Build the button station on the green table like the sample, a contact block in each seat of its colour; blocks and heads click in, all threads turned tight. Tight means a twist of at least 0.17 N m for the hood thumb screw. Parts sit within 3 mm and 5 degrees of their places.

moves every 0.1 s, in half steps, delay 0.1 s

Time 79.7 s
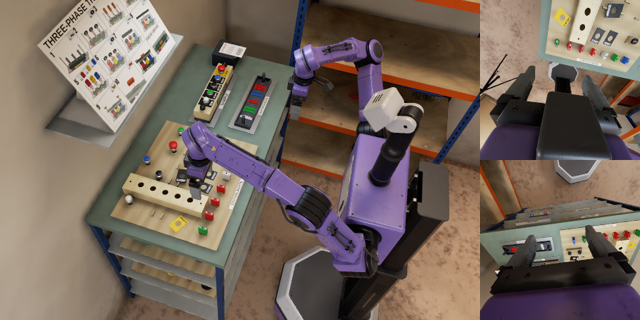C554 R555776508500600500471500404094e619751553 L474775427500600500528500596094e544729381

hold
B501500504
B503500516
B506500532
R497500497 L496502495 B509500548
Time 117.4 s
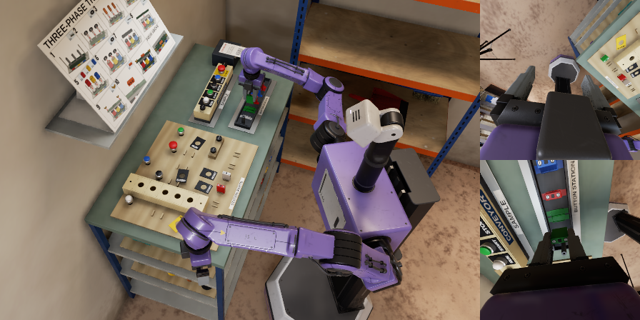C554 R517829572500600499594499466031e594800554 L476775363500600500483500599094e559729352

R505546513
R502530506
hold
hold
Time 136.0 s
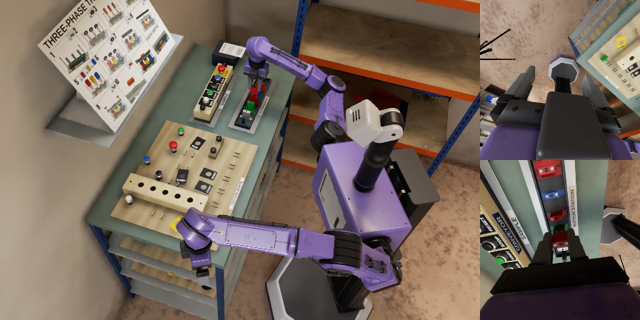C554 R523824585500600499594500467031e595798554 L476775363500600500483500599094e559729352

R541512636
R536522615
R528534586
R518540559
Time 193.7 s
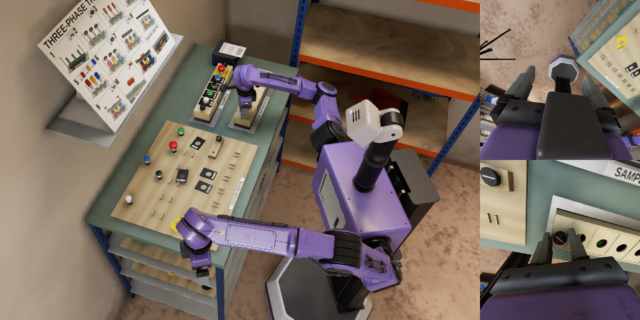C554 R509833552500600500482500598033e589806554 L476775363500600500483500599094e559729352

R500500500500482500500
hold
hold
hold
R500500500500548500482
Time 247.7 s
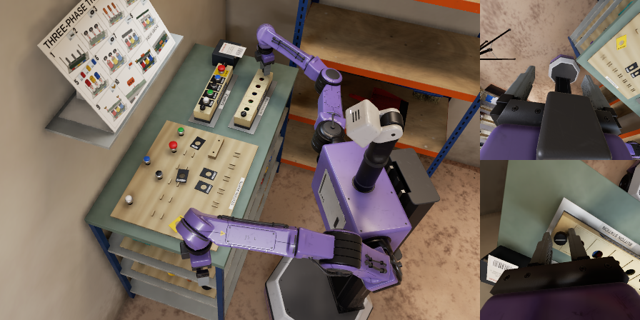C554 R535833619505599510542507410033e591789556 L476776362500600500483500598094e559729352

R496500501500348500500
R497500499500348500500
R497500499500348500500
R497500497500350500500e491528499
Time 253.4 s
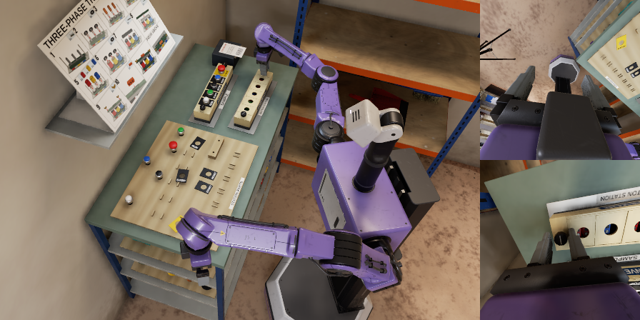C554 R535833619510599505477507403034e587787556 L477775362500600500483500598094e559729352

R496500501502350499500
R496500501500350500500
R496500501500348500500e521534495
R498500501500348500500
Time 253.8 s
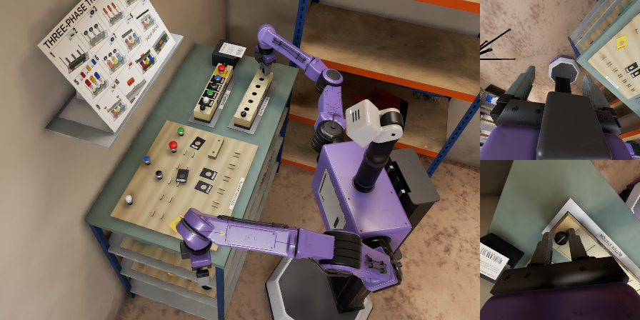C554 R534833619503599511560507420034e592790556 L476776362500600500483500598094e559729352

R496500499500348500500
R497500499500350500500
R497500497500348500500e493526498
R499500496500348500500
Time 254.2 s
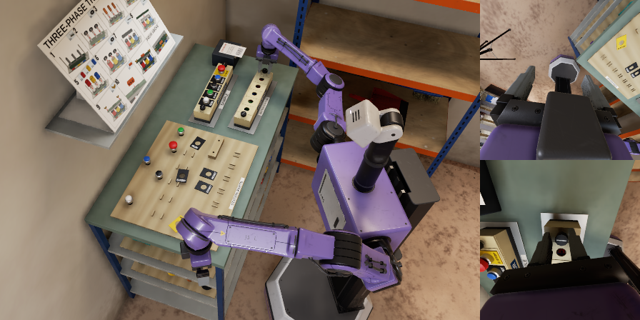C554 R534833619494599509600507496034e594795555 L476775362500600500483500598094e559729352

R498500494501348502500
R498498494501356502500
R499498496501398502500
hold
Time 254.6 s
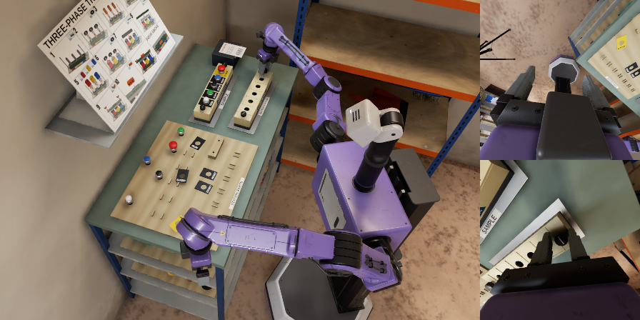C554 R534833619489599501568507573034e592799555 L476775362500600500483500598094e559729352

R500500500500482500500
hold
hold
hold
R500500500500548500481e506504500
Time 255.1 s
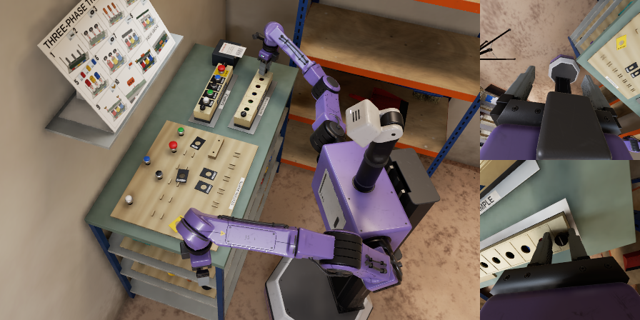C554 R533833619489599499557507582034e590799555 L476775362500600500483500598094e559729352

R501500502500598500500
R501500504500636500500
R501500502500648500500
R501500502500650500500e515482499
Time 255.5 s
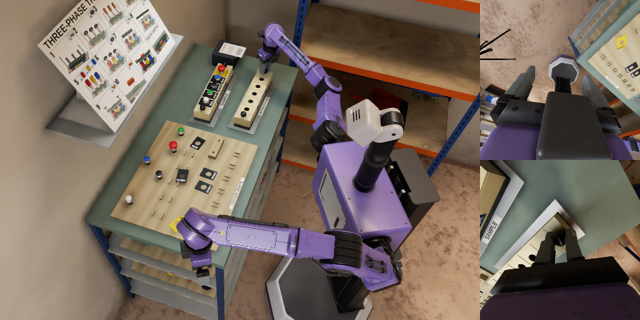C554 R534833619490599504586507551024e592799555 L477775362500600500483500599094e559729352

R501500502500652500500
R501500502500652500500
R501500502500652500500
R500500500500650500500
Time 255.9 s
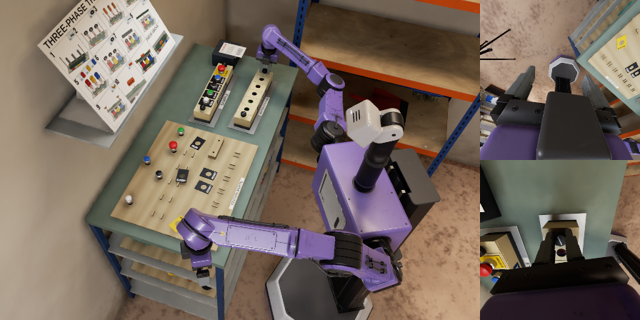C554 R535833619497599510594507466024e594795555 L477775362500600500483500598094e559729352

R500500500500652500500e478474503
R500500500502652499500
R500500500502646499500
R500500500502618499500
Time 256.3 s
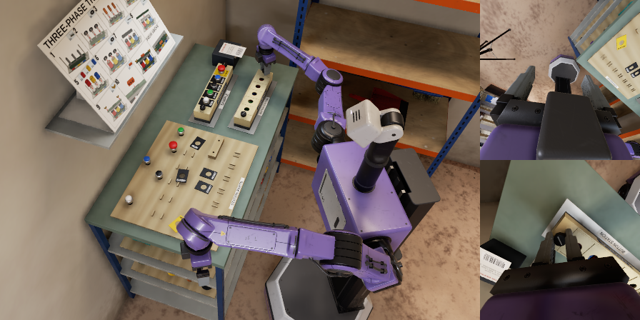C554 R535833619506599509534506406024e591790556 L477775362500600500483500598094e559729352

R498500501502588499500
R499500503502564499500
R499500503502554499500
R499500503502552499500
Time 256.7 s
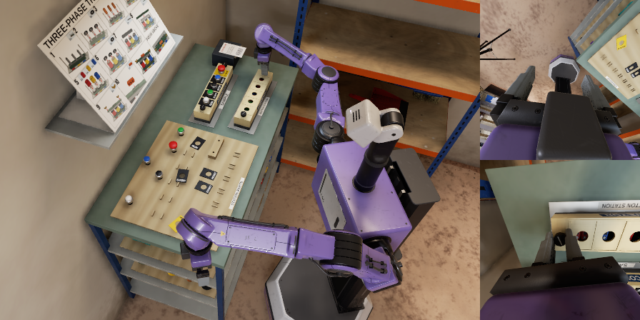C554 R535834618511599504476506403023e587787556 L477775362500600500483500598094e559729352

R499500503502556499500
R500500500502582499500
R500500500502614499500
R499500498502638499500
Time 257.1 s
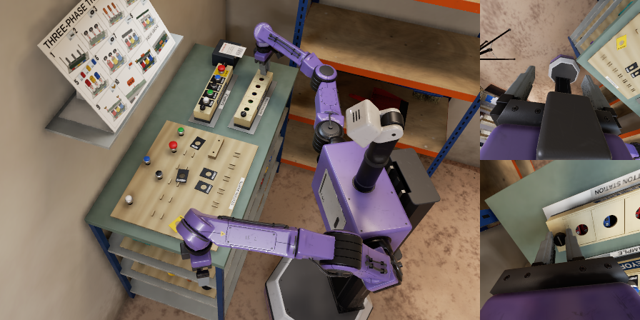C554 R535834618511599500445506417023e585785556 L477776362500600500483500598094e559729352

R499500498502648499500
R499500498502650499500
R497500499502650499500
R497500499501650497500e504492499
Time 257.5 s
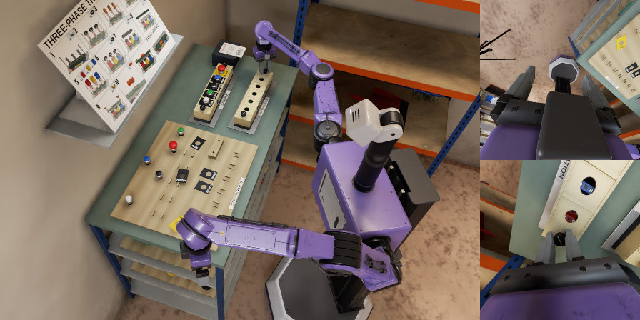C554 R535834618508599492402506484023e583783556 L476776362500600500483500598094e559729352

R497500499499652498500
R497500499499652498500
R497500499499644498500
R499500498499602498500
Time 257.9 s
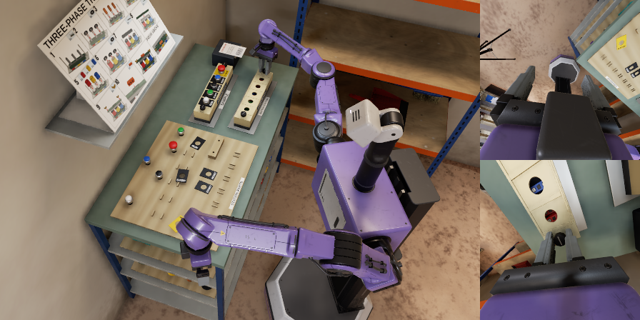C554 R534834618499599489425506566023e584781556 L476775362500600500483500598094e559729352

hold
R501500497498520501500
hold
hold
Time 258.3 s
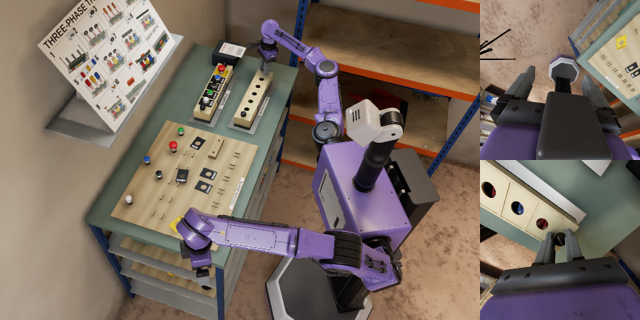C554 R534834618494599491461506592023e587779556 L476775362500600500483500598094e559729352

hold
R500498500500500500500
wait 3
R501500497499450498510
R503500497499400498500
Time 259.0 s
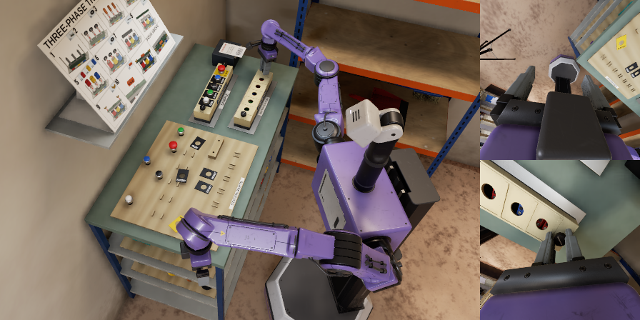C554 R534834618494599491462506592023e587779556 L476775362500600500483500598094e559729352

R505500496499362498500
R506500498500352500500
R504500499500350500500
R504500501500350500500
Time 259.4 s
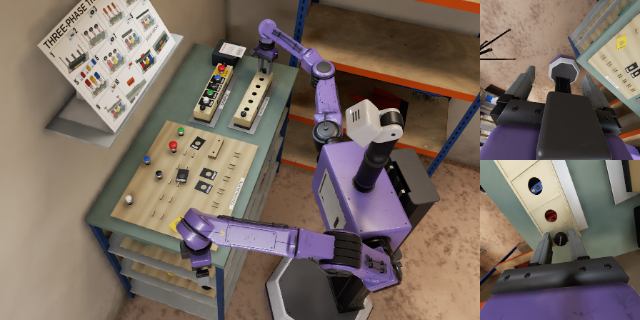C554 R534834618501599489414507550033e584781556 L476776362500600500483500598094e559729352

R503500503499350498500
R503500503499350498500
R501498504499350498500
R501498504500350500500e523518500
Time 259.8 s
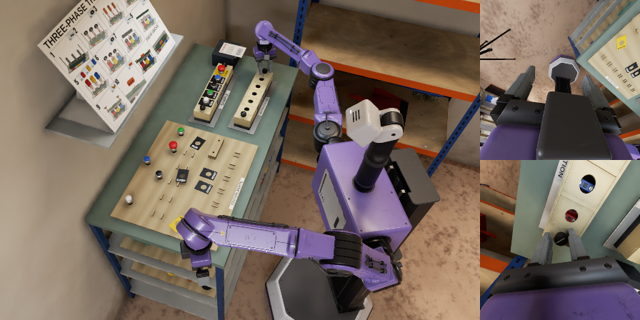C554 R535834618510599494406507466033e583783556 L477775362500600500483500598094e559729352

R501498504500348500500
R499500504500348500500
R499500503500350500500
R497500503500350500500
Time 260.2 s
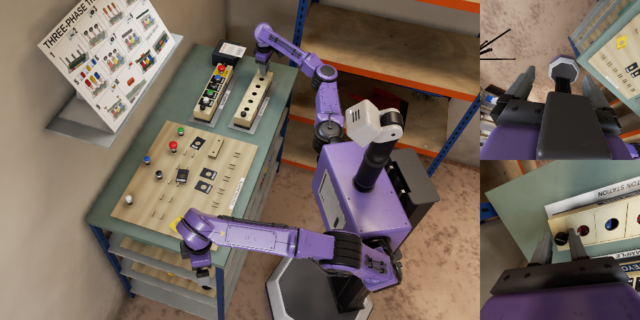C554 R535834619510599504467507406033e587786556 L477775362500600500483500598094e559729352

R496500501500350500500
R496500501500350500500e522536497
R496500501500350500500
R496500499500356500500
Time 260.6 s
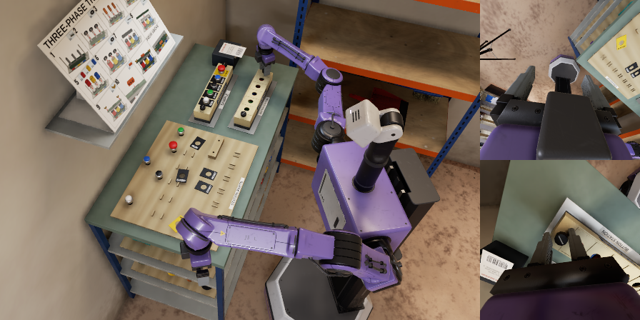C554 R535834619504599510550507414033e592790556 L476775362500600500483500598094e559729352

R497500499502398499500
R499500498502444499500
hold
hold
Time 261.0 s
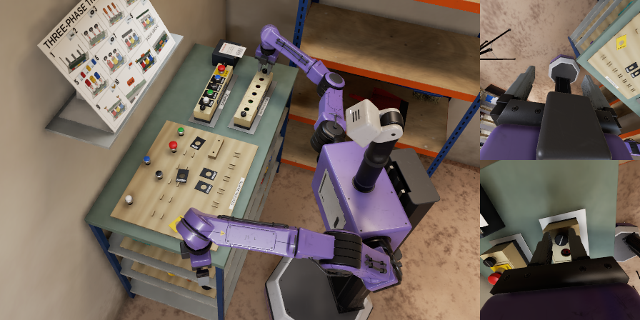C554 R534834619497599511592507462033e594794555 L476775362500600500483500598094e559729352

hold
hold
R503500501498550501482
R503500501498598501500
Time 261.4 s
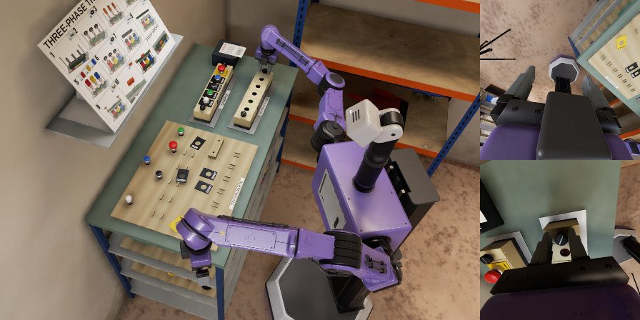C554 R534834619497599511593507464029e594794555 L476775362500600500483500598094e559729352

R502498499500636500500
R502498499500648500500
R502498499500652500500e472472505
R502498499500652500500
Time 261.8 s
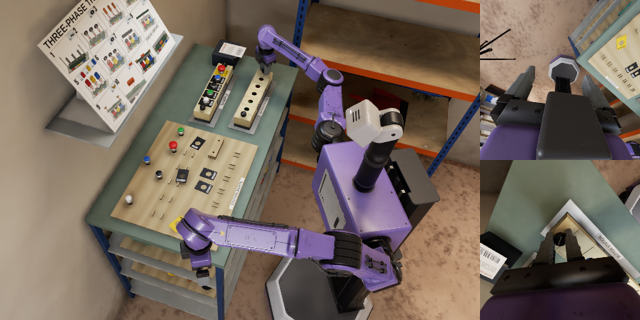C554 R535834619505599510544507410024e592790556 L476776362500600500483500598094e559729352

R502498499502652499500
R502498499502652499500
R502498499502652499500
R501498497502652499500
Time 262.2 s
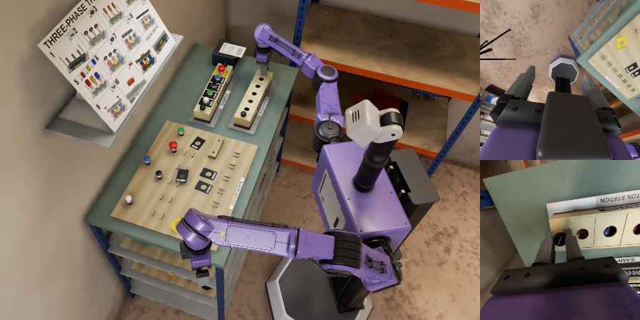C554 R535834619511599502459506409024e587786556 L476776362500600500483500598094e559729352

R501500497502652499500
R501500497499652498500
R501500497499652498500
R501500497499652498500e497496499
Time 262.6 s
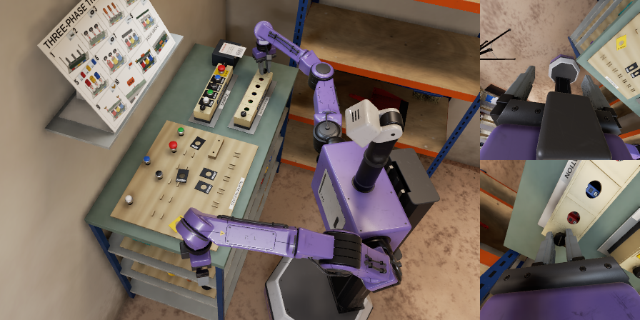C554 R534834618508599493404506473024e583783556 L476776362500600500483500598094e559729352

R501500497499652498500
R501500497499652498500
R499500498499652498500
R502498499500486500500
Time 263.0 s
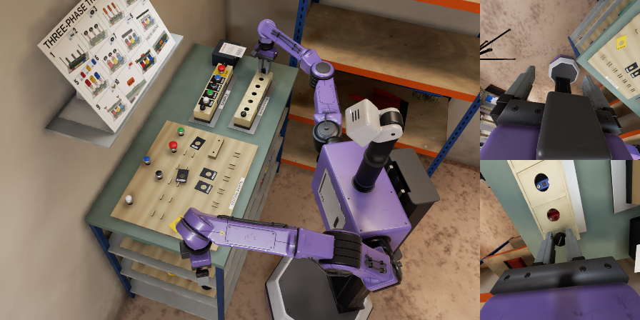C554 R534834618500599489418506556024e583782556 L476776362500600500483500598094e559729352

hold
hold
hold
hold
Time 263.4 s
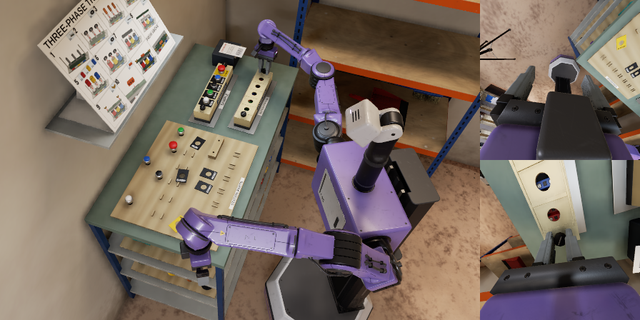C554 R534834618501599489410506544024e583782556 L476776362500600500483500598094e559729352

R502498499500514500500
R502498499500532500500
R502498499500546500500
R500498500500548500500
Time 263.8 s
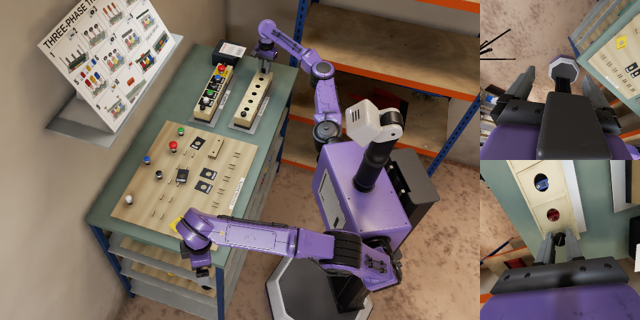C554 R534834618500599489414506551024e583781556 L476775362500600500483500598094e559729352

R502498499499536498500
hold
hold
hold
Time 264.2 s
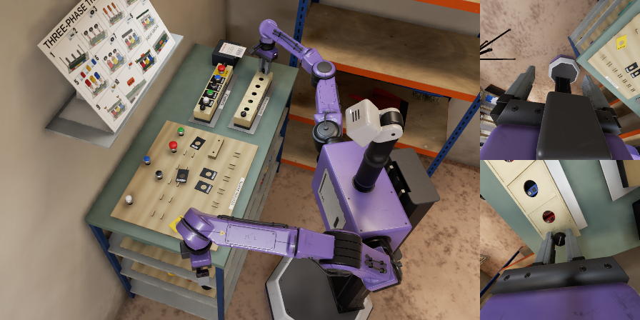C554 R534834618498599489424506565024e584781556 L476776362500600500483500598094e559729352

hold
hold
hold
R501496497
R503496497
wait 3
R503496497500508500500
R503496497500514500500
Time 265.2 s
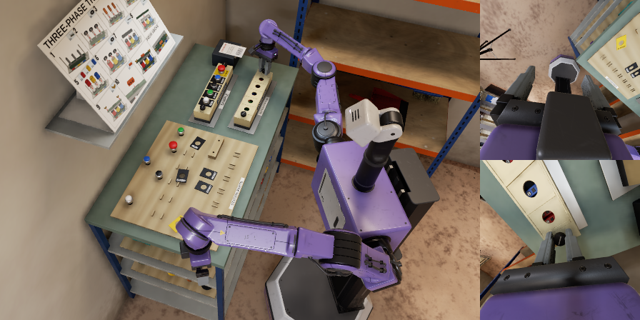C554 R534834618498599489425506566024e585780556 L476776362500600500483500598094e559729352

R501496497499518498500
R501496497499518498500
R503496497499514498500
hold
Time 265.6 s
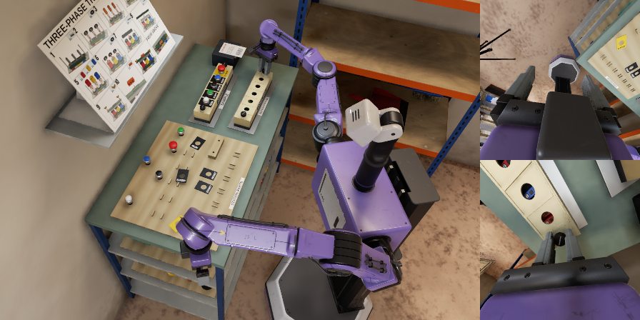C554 R534834618497599489430506571024e585780556 L476775362500600500483500598094e559729352

hold
R504496499499504498490
hold
hold
hold
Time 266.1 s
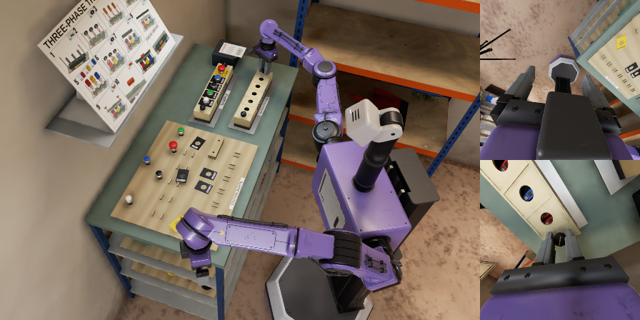C554 R534834618497599489432506573023e585780556 L476776362500600500483500598094e559729352

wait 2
R503496497499500498540
R503496497499500498540
R503496497499500498540
hold
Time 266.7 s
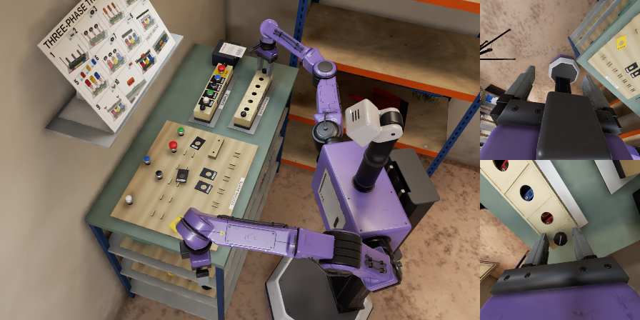C554 R534833618497599489432506573062e585780556 L476775362500600500483500598094e559729352

hold
hold
R492494490500494500500
R479480471503484501500
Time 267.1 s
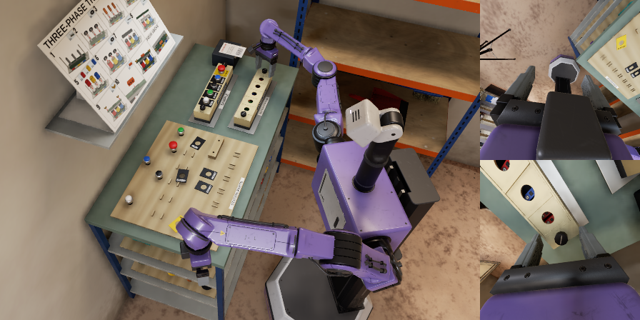C554 R534833618498599489432506573072e585780556 L476776362500600500483500598094e559729352

R458474445503468501500
R434476413503450501500
R415486388502434499500
R403494373504426499500
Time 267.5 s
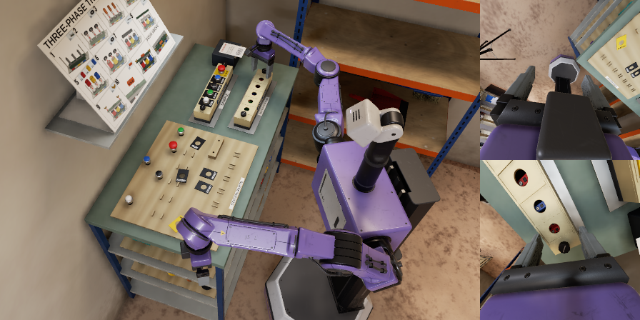C554 R528830611499600490422505562072e587779556 L477775362500600500483500598094e559729352

R397500367504420501500e478514503
R393502363503420501500
R393504362503418501500
R395504363503418501500
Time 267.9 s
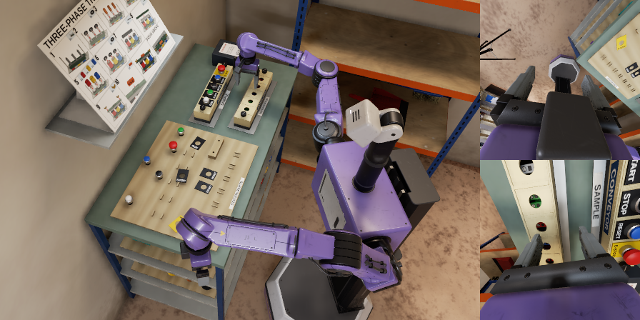C554 R511830589503600493403504523072e585780556 L476776362500600500483500598094e559729352

R393506363503418503500
R393504362501418504500
R393504362501420504500
R393506362501420504500
